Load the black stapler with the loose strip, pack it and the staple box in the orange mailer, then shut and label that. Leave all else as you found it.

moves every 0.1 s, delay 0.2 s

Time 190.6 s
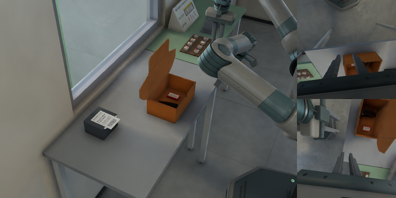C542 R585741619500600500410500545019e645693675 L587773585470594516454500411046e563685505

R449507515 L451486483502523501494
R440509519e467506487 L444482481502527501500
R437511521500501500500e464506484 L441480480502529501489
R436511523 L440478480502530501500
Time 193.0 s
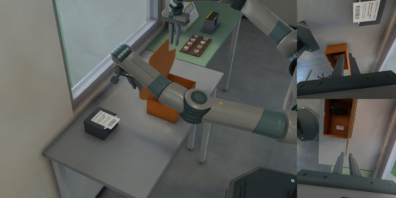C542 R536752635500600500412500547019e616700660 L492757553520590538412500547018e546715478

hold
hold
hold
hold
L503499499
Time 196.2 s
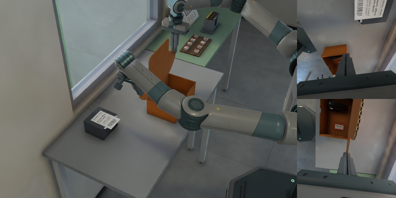C542 R536765635500600500412500547002e617705663 L495768558520591537412500547002e545722477

hold
R503498498500506500500 L504499497500495500500
R506498496500512500500 L508499496500489500500
R509498493500518500500 L512499494500482500500e499500465
R511498491500522500500 L515499493500478500500e500498460
R512498489500526500500 L518499494500474500500e501496460
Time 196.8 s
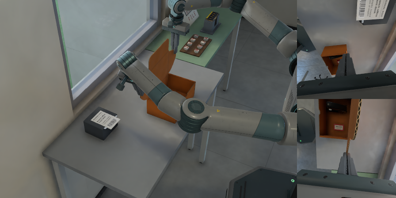C542 R538765634500600500418500558002e618705664 L497768557515591539406500535002e544722470

R512499487500529500500 L519499495500472500500e503494462
R512499486500532500500 L522499497500469500500
R512499484500534500500 L523499498500467500500
R512499481500536501500 L525499500501465500500
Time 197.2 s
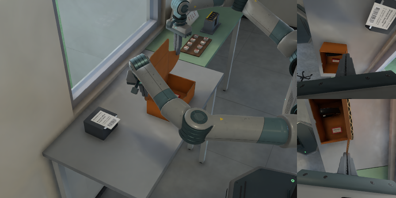C542 R541765631499600500440499580002e620703665 L502768556501591542400499505002e545720457

R512499479500537502500 L527500502502463501500
R511501477501539504500e503489498 L528502504503462503500
R510502475501540506500 L529503506505461504500
R508503474501540507500 L529504508506460505500
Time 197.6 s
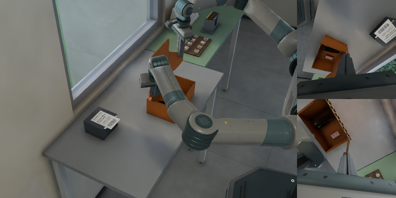C542 R544765626497600501472498596002e621701665 L509769556485590541405498470002e547716449

R507503473500541508500 L528505510507460504500
R504504474499541508500 L526505513507460504500e500483528
R502504475499540509500 L524506514508461504500
R503507477500534512500 L522508512510466507500
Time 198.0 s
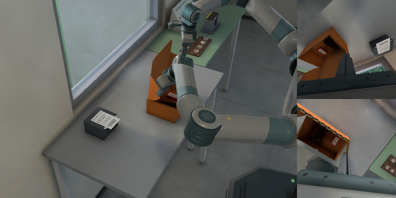C542 R546766618490599505516496599002e622697664 L517770559463586535427496432002e548710451

R505509479502528515500 L520511509511473510500
R507512482504521518500e503491498 L517514505513480513500
R509513485505515519500e502492497 L515515502513485514500
R510515488506509519500 L513517499513491516500
